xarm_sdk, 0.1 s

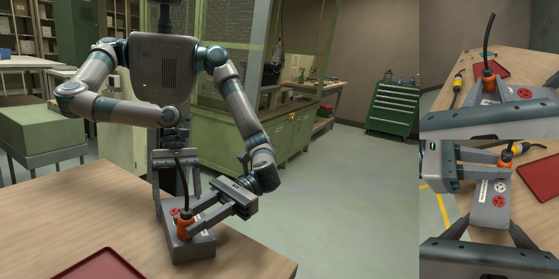R 672 203 26, 50 22 -84, 40 -92 0, 100. L 808 241 82, 67 -72 -19, -73 -68 0, 37. Camera 1282 303 451, -94 -5 -33, -8 99 8
right.set_servo_cartesian([672.5, 202.7, 25.9, -180.0, -33.2, 23.3])
right.set_gripper_position(664)
left.set_servo_cartesian([808.5, 240.8, 82.3, -179.3, -78.8, -47.5])
left.set_gripper_position(247)

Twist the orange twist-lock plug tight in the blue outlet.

right.set_servo_cartesian([672.6, 203.1, 25.7, -180.0, -33.1, 23.5])
right.set_gripper_position(597)
left.set_servo_cartesian([808.5, 241.0, 77.9, -179.0, -77.7, -55.8])
left.set_gripper_position(182)
